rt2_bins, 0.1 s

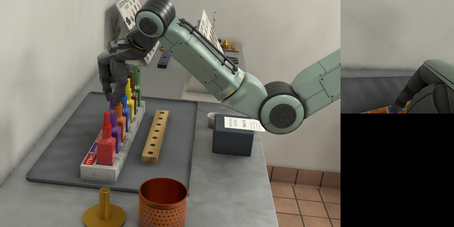R 789 -57 189, 3 -4 -100, 70 -71 5, 2, tips 19 39 148, 22 67 150, 8 54 76, -13 51 67. Base. Camera 567 943 594, 7 -91 -40, -99 -10 6

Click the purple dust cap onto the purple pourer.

0 127 128 124 128 128 128 255 128 128 128 128 128 128 128 128 128 128 128 128 128 128 128
